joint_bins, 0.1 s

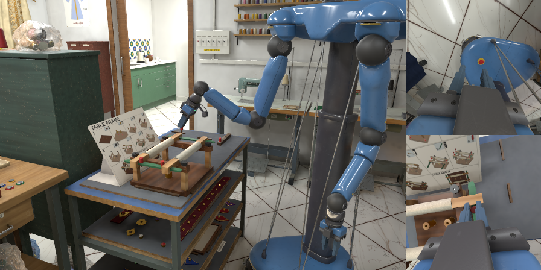R joints 35 9 118 -13 -99 21, 439 -522 998, 25 -43 -87, -87 -50 0, 14. L joints -2 -23 69 0 -46 2, 175 213 567, 0 0 -100, 0 -100 0, 38. Torso joints 722. Base. Camera 1280 782 1436, -57 -76 -30, -80 60 0

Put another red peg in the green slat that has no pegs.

128 128 128 128 128 128 0 128 128 128 128 128 128 102 128 128 128 128
